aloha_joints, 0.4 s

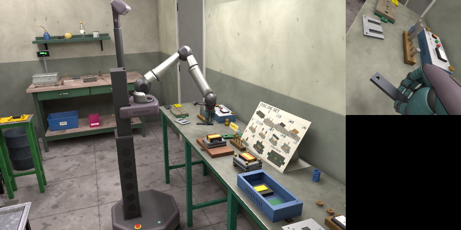R joints 4 56 -29 98 -107 -66 35, 486 -81 936, -4 1 -100, 36 93 0, 15, tips 16 32 124, 21 62 125, 4 61 125, -13 58 122, -28 58 109. Torso joints 814. Base. Camera -168 -1754 1625, 22 92 -33, 97 -25 -4
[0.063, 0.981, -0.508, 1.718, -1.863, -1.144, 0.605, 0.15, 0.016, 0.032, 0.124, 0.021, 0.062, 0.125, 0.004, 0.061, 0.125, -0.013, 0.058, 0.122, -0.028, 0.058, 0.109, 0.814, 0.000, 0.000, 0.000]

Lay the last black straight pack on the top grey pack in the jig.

[0.218, 1.057, -0.576, 1.399, -2.141, -1.449, 0.514, 0.00, 0.017, 0.052, 0.117, 0.021, 0.050, 0.121, 0.004, 0.057, 0.123, -0.012, 0.055, 0.121, -0.028, 0.058, 0.109, 0.814, 0.000, 0.000, 0.000]
